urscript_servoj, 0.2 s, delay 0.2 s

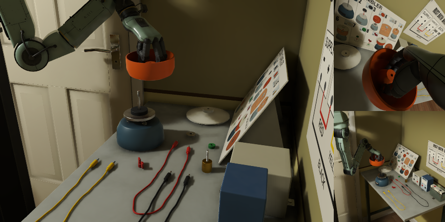R joints -40 4 124 -34 -107 48, 478 201 222, 0 1 -100, 91 -42 0, 42, tips 19 25 148, 32 87 150, 8 87 149, -13 51 68. Torso joints 758. Base. Camera 900 -730 485, -34 86 -38, 93 36 -1
servoj([-0.6989, 0.0783, 2.1596, -0.6005, -1.8613, 0.8427])
rq_move(161)
set_thumb([0.019, 0.025, 0.148])
set_index([0.032, 0.087, 0.150])
set_middle([0.008, 0.087, 0.149])
set_ring([-0.013, 0.051, 0.068])
set_torso([0.758])
set_base([0.000, 0.000, 0.0000])

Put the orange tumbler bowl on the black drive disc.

servoj([-0.5422, 0.0256, 2.2286, -0.6013, -1.8704, 0.8140])
rq_move(193)
set_thumb([0.021, 0.049, 0.142])
set_index([0.030, 0.074, 0.147])
set_middle([0.008, 0.075, 0.146])
set_ring([-0.013, 0.052, 0.068])
set_base([0.000, 0.000, 0.0002])
